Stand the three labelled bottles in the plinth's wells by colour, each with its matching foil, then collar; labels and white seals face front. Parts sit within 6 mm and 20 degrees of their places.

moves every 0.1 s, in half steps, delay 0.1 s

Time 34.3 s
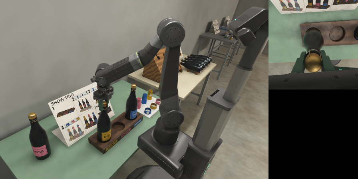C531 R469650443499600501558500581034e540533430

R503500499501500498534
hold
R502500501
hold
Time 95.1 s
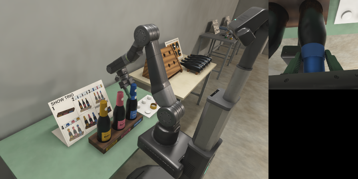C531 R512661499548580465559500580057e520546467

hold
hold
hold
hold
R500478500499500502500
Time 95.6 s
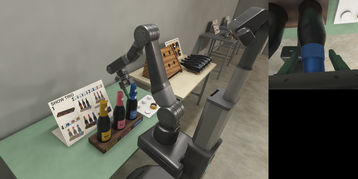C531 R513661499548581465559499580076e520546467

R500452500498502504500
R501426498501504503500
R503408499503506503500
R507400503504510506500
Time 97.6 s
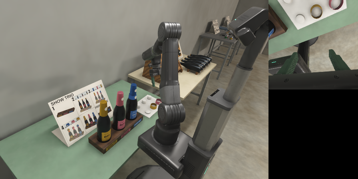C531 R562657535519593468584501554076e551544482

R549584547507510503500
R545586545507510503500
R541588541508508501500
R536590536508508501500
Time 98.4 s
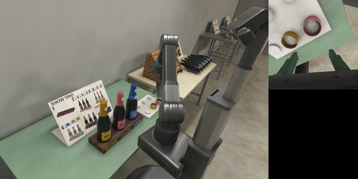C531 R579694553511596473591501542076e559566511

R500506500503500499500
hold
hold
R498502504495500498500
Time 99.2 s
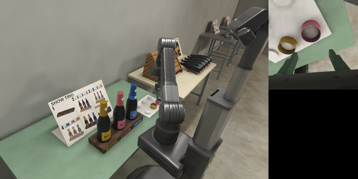C531 R579699555515593466591500542076e557574517

R487530523473500488496
R491540516480500491500
R497548507489500495500
R497540501495500498506
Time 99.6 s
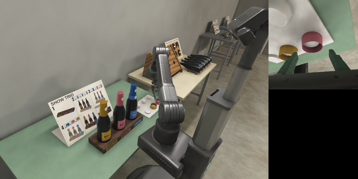C531 R576706561523582448591500542076e553591528

R498526499498500499460
R499512497502500501460
R501504498502500501460
hold
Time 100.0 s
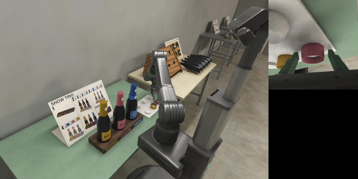C531 R576713561524581446591500541072e552598530

hold
hold
hold
hold
hold
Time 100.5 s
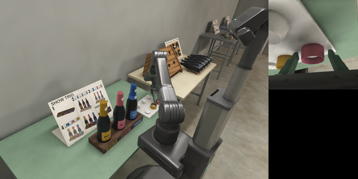C531 R576713561524581446591500541062e552598530

R499500497501500498490
R499500497501500498490
R499498497500500500490
hold
hold
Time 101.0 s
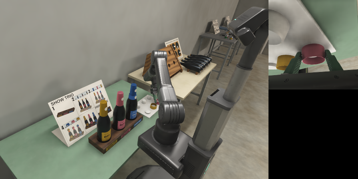C531 R576713561525581446591500542056e552598530

R502486496
R502474496
R501460498
R498454499
R498460499
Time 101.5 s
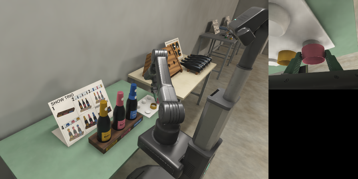C531 R576708561525581447591500541056e552594529

R501470498
hold
R501494498
R499498497
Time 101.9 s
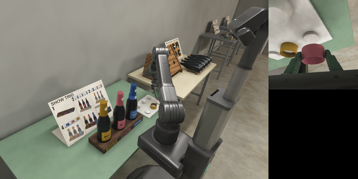C531 R576702561524581447591500541056e552590527

hold
R497496497
R492482488500498500500
R482464476499496502500
R468444464500494500500
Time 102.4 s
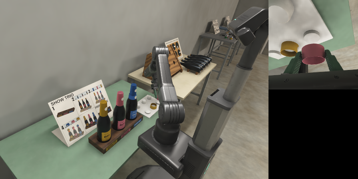C531 R575701560525581446591500542056e552588526

R458428452500492500500
R452422445500490500500
R453420444500490500500
R451420443500492500500
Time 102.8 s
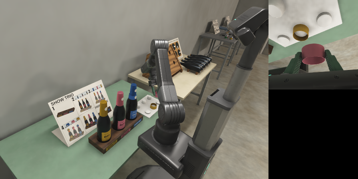C531 R567686551528581449588500548056e547573516

R451420443500492500500
R451422443497490501500
R451420443497490501500
R451420443500490500500
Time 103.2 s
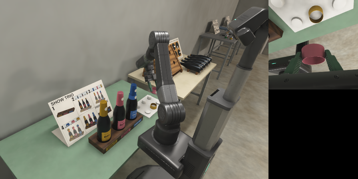C531 R556669538531581451584500554056e542558500

R451420443500492500500
R451422443498492499500
R451422443498490499500
R450422442499490502500
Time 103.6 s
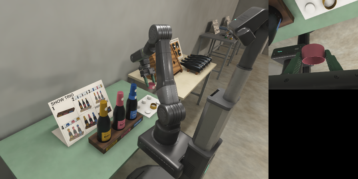C531 R547654527535581453581500559056e539547483

R450424442499492502500
R448428441498492499500
R443432437498490499500
R439440435500490500500
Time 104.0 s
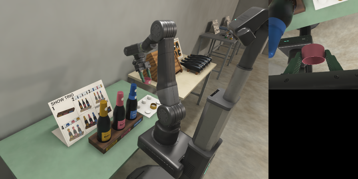C531 R534635513539581456575500566056e540539466

R436448433500490500500
R431458429497490501500
R428466427497490501500
R425474428500490500500
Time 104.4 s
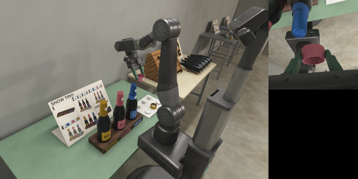C531 R522625500542581459570499571056e541535453

R426482427499492502500
R424494426499492502500
R425506428500490500500
R434522437498490499500
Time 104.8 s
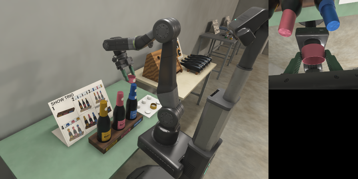C531 R506620484545581463564500577056e539534446

R446538449497492501500
R466544469499496502500
R484542486
R495526496499500502500
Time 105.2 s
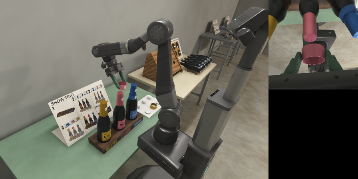C531 R492627471548581466558500581056e532536444

hold
hold
hold
hold
hold
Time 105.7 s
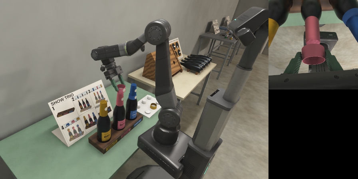C531 R492630470548581466558500581056e530537445

R504500502
hold
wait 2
R502516501
R499534502
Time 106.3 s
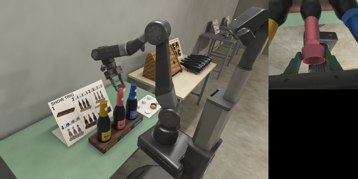C531 R492630470548581466558500581056e530537445

R499548502
R500556500502500501500
R503560499
R502560501
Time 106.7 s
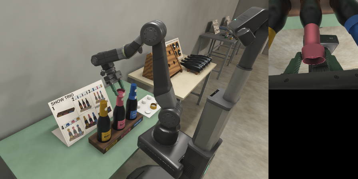C531 R492640471548581466558500581056e525539447

R502560501
R500558500
R503552499
R503544499
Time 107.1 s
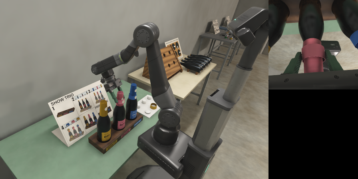C531 R491652471548581466558500581056e517543450

R503530499
R503518499
R503508499
hold
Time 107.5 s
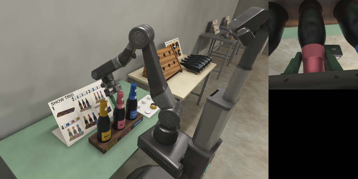C531 R491661471547581466558500581056e513545452

hold
R504500500501498498520
hold
R504498500
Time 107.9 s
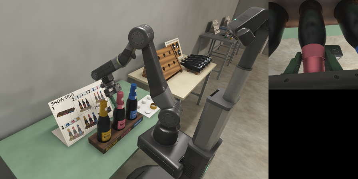C531 R491661471548581466558500581056e513545452

hold
hold
hold
hold
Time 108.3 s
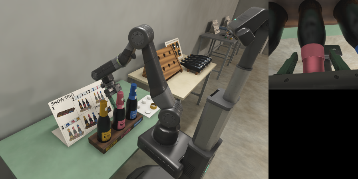C531 R492661471548581466558500582076e513545452

R501478498
R503452499
R509424495501498503500
R515406491503496503500
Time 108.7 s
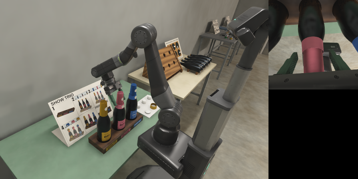C531 R492654471548581467557500582076e516543451

R527404484503496503500
R540416479502496505500
R558442483502494505500
R575470490503492503500
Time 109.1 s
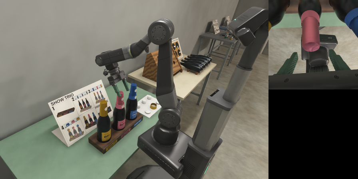C531 R499635467546584470555500584076e533535443

R589494508504492506500
R596512526504492506500
R596522544504492506500
R591526557504492506500
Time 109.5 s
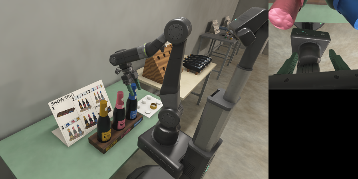C531 R518635471543587475550500587076e550532437

R586530563506494507500
R581532568506494505500
R577536572505492504500
R573538575504492506500
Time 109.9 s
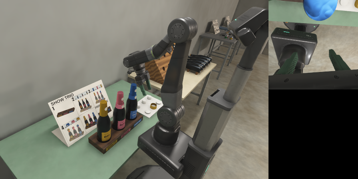C531 R535641483540589479546500589076e555531438

R571542576504492506500
R568546577505492504500
R563550579506492505500
R558554579506492505500
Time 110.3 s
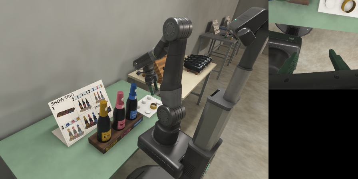C531 R552651501536592483541501591076e551532448

R554558580504492506500
R548564579504492506500
R542570576505494504500
R538574575505494504500
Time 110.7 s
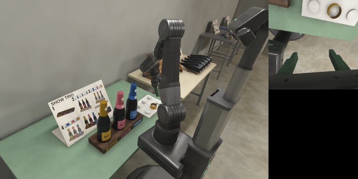C531 R563665518533594487536501593076e549537466

R533580572506492507500
R526584569506492507500
R521588560504494506500
R514588551502494505500
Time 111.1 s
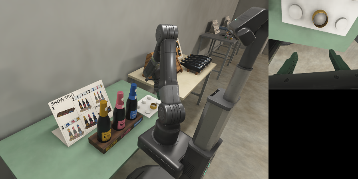C531 R569680532529595490532500595076e549548487

R509574533503496503500
R503552517504498502500
R500526504
hold
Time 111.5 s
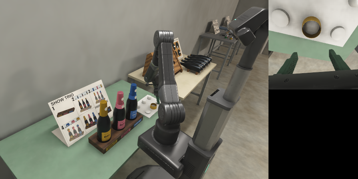C531 R571696540527596492529500596076e549558502

hold
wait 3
R497498497
hold
hold
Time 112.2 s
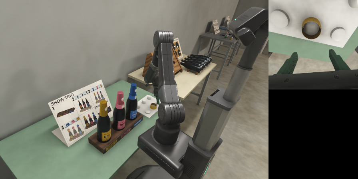C531 R571697540527596492529500596076e548559503

hold
R494504499498500495500
R487510500495500487500
R479516503493500477500
R475520506491500472500
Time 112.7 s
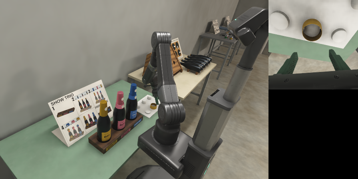C531 R569698541533594490529500596076e546561504

R473526507492500470500
R473532507492500470496
R480542504495500478500
R488548501497500488500
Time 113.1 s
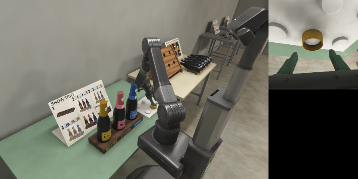C531 R563705543553583484529500596076e533572511

R496540498
R499526497500500500460
R501514498500500500460
R501506498500500500490
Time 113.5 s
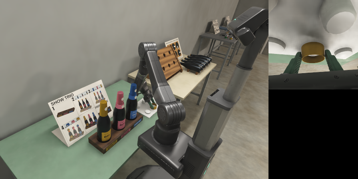C531 R562712543556581483529500596056e529581516

R501506498500500500490
R501506498499500502490
hold
R501506498501500503500
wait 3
R501494498
R501480498
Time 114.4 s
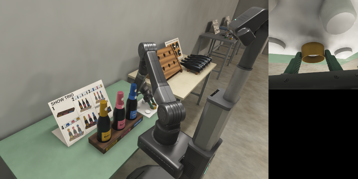C531 R562712543557581483529500596056e529582516

R501462498
R502454496
R501458498
R501470498
